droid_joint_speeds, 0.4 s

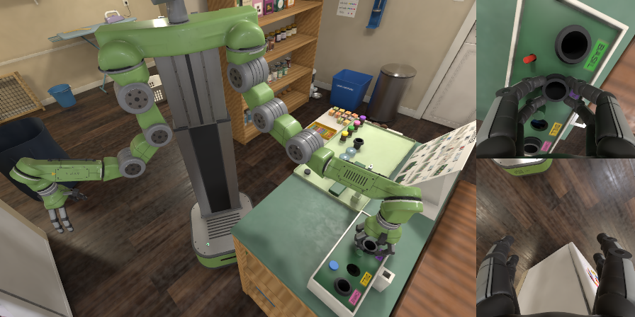R joints 75 -8 49 77 105 165 36, 189 -584 106, 0 0 -100, 100 -10 0, 126, tips 18 -74 147, 18 74 147, -18 74 147, -18 -74 147. L joints 27 41 20 37 138 121 -19, 603 460 96, 0 0 -100, 65 76 0, 28, tips 19 22 146, 18 -23 146, -18 -22 146, -18 22 146. Torso joints 689. Base. Camera 854 10 853, -72 11 -69, 22 97 -8

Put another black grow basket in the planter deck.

[0.00, 0.00, 0.00, 0.00, 0.00, 0.00, 0.00, 0.00, 0.000, 0.000, 0.000, 0.000, 0.000, 0.000, 0.000, 0.000, 0.000, 0.000, 0.000, 0.000, 0.00, -0.01, 0.01, 0.01, -0.01, 0.01, -0.01, 0.63, 0.001, 0.035, 0.006, 0.000, -0.038, 0.005, 0.000, -0.043, 0.006, 0.000, 0.045, 0.007, 0.000, 0.000, 0.000, 0.000]
